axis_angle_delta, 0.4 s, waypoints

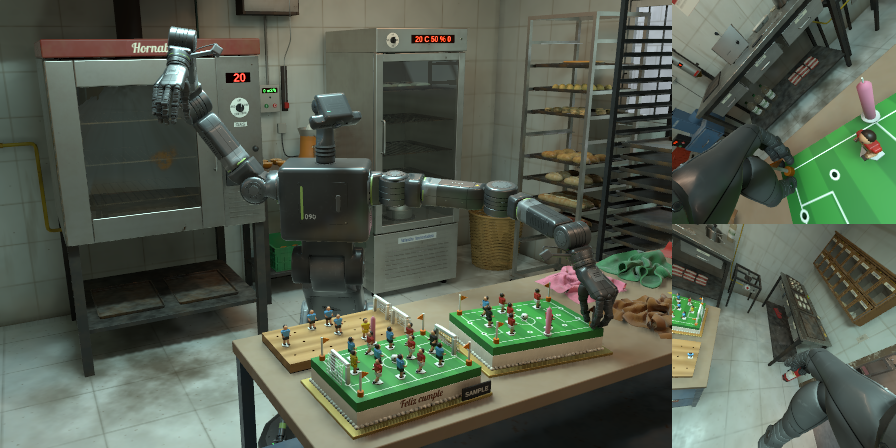R 376 -333 591, 0 0 -100, 100 0 0, 96, tips 15 -12 123, 21 106 124, 4 106 125, -13 107 122, -28 104 102. L 442 742 84, -7 4 -100, -87 -50 4, 16, tips 15 -29 124, 24 -59 125, 6 -61 125, -10 -42 57, -22 -41 52. Base. Camera 1995 283 756, -96 -12 -26, -12 99 -1

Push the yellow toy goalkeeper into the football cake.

right position: 0.0 0.0 0.0; rotation: 0.95 0.30 -0.06 0.1
left position: 0.1 -0.6 4.5; rotation: -0.07 -0.96 0.26 0.1; gripper: 3.2; thumb: 0.0 0.5 0.0; index: 0.0 -1.2 0.0; middle: 0.0 -0.8 0.0; ring: 0.0 0.2 0.6; little: 0.1 0.2 0.6
base: 0.0 0.0 0.0
